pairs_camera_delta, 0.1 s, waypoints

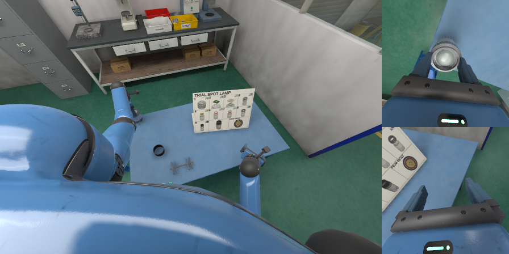R 356 142 723, 50 -15 85, 75 56 -34, 94. L -426 -116 936, 0 52 85, 53 72 -44, 64. Base. Camera 849, 0 -53 -85

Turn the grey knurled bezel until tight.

R: position x=-2 y=-2 z=+0 rotation rx=+0.1 ry=+0.0 rz=+0.0 | L: position x=+0 y=+5 z=+8 rotation rx=-0.5 ry=+15.5 rz=+25.0 grip=-10 | base forward=+0 left=+0 turn_left=+0.0
